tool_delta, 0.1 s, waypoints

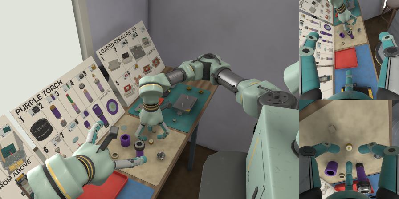R -2 756 746, 0 100 0, 15 0 -99, 47, tips 0 -32 133, 27 16 132, -28 16 132. L -103 512 442, 24 60 77, 96 -5 -26, 142, tips 0 82 147, 71 -41 147, -71 -41 147. Camera 794, -1 61 79, 100 1 0

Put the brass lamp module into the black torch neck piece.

R499501502499500501498t500502500i498499500m502499500 L500500500500500500500
